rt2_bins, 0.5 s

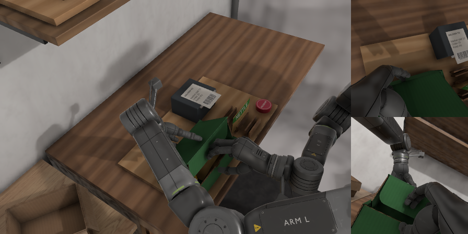R 393 111 120, 77 10 -63, 63 -14 76, 36, tips 15 21 124, 24 72 125, 6 73 125, -10 40 66, -22 39 59. L 499 87 132, -66 -44 -61, -73 16 67, 96, tips 16 11 123, 24 -104 125, 6 -103 125, -10 -40 66, -22 -39 59. Base. Camera 224 608 840, 35 -60 -72, -89 -44 -6

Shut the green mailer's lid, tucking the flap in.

0 128 128 128 128 128 128 151 128 128 128 128 128 128 128 130 128 128 128 128 128 128 128 128 128 128 128 128 128 33 127 124 129 128 128 128 128 128 128 128 128 128 128 128 128 128 128 128
